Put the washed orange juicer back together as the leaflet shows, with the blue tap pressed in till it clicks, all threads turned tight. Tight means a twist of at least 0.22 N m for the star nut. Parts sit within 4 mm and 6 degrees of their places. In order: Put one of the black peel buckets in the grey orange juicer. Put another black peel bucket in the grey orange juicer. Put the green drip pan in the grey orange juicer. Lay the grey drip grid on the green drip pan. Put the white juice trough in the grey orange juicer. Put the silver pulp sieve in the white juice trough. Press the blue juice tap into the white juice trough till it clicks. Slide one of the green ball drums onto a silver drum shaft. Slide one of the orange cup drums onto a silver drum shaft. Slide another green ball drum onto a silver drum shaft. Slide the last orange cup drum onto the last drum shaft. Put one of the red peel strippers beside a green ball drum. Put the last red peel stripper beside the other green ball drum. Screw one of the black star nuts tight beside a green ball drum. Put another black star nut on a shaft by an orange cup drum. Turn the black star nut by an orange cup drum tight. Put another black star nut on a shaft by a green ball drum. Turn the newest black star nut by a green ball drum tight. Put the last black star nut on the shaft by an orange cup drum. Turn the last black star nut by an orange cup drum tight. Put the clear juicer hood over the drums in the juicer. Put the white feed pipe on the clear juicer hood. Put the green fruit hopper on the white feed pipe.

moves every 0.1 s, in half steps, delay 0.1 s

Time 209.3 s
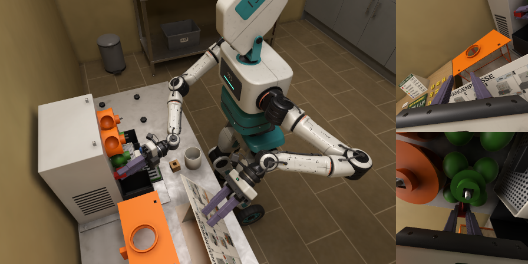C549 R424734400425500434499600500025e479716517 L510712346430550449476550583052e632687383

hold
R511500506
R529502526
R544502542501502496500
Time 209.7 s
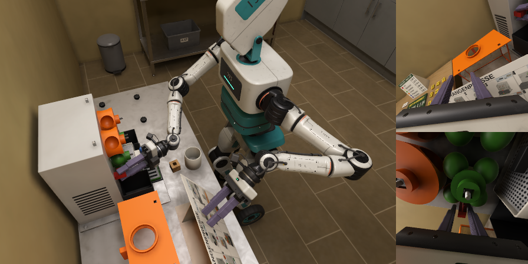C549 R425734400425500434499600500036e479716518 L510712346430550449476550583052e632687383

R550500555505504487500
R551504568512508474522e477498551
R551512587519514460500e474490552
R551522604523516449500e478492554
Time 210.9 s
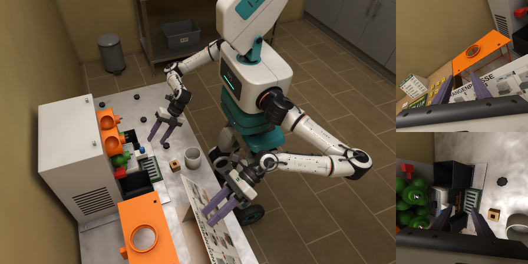C549 R453756465456586474583550523058e471720555 L510712346430550449476550583052e633687383

R525586588525518450500
R521582570521516455500
R518570549518512462500
R514552531512508473500
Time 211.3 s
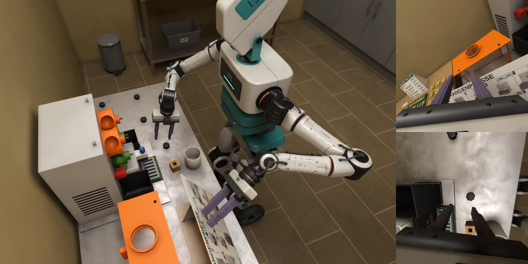C549 R458775483488599494598513518058e474724560 L510712346430550449476550583052e633687383

R509536516508506484500
R504520508505504491500
R501508503
hold
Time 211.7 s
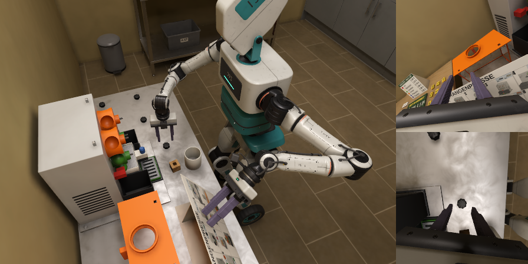C549 R460781486500600500599500514058e475725559 L510712346430550449476550583052e632687383

R500500500
hold
hold
R497524501
R495546502
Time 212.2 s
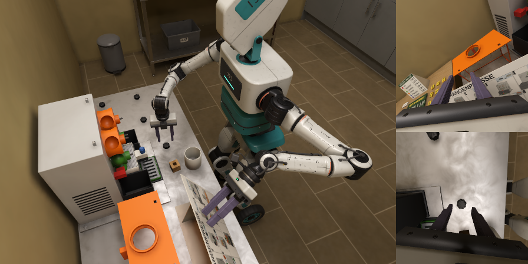C549 R460782486499600500599501514058e475726559 L510712346430550449476550583052e632687383

R497554503
R498548499
R500542500
R500532500
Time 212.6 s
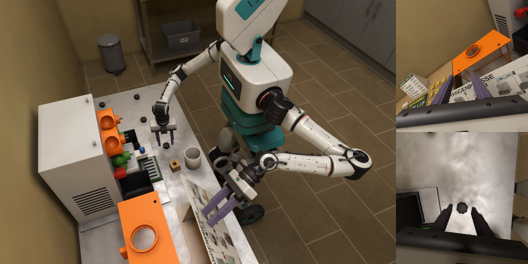C549 R459793486500600500599500514058e477729559 L510712346430550449476550583052e632687383

R500518500
hold
hold
R500500500501500498460
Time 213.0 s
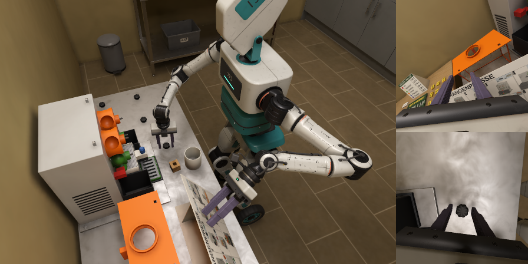C549 R459796486500600500599500514058e478730559 L510712346430550449476550583052e632687383

R500500500501500498460
R498500499500500500460
hold
R500500500500500500461
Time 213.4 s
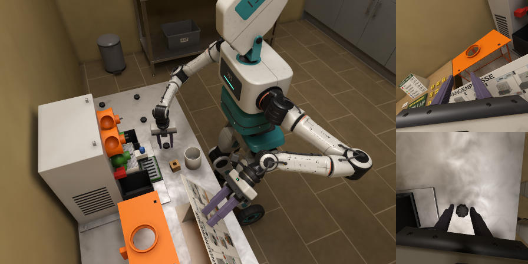C549 R459797486500600500599500514034e478730559 L510712346430550449476550583052e632687383

hold
hold
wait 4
R498476493495500507500e492490505
R494450481493502514500
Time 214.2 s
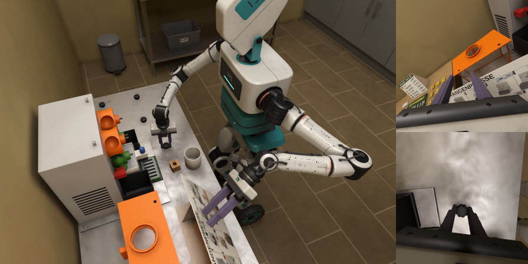C549 R459795486498600499599502514034e477729560 L510712346430550449476550583052e632687383

R493436461487504529500
R493430440479504544500
R491426426475504550500
R490422419473504554500
